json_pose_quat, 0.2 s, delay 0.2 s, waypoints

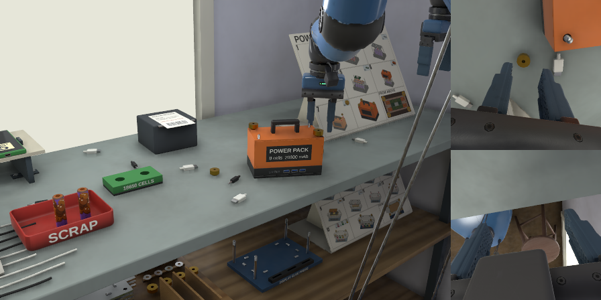R 351 -443 188, 0 0 -100, 0 -100 0, 94. L 434 -112 76, -1 0 -100, 75 66 0, 34. Base. Camera -272 706 417, 75 -56 -36, -60 -80 0
{"right": {"position": [0.351, -0.443, 0.188], "rotation": [0.000, 1.000, 0.000, 0.000], "gripper": 0.094}, "left": {"position": [0.434, -0.112, 0.076], "rotation": [0.003, -0.411, -0.912, -0.001], "gripper": 0.034}, "base": [0.000, 0.000, 0.000]}

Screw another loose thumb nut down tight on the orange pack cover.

{"left": {"position": [0.435, -0.116, 0.053], "rotation": [0.003, -0.365, -0.931, -0.001]}}
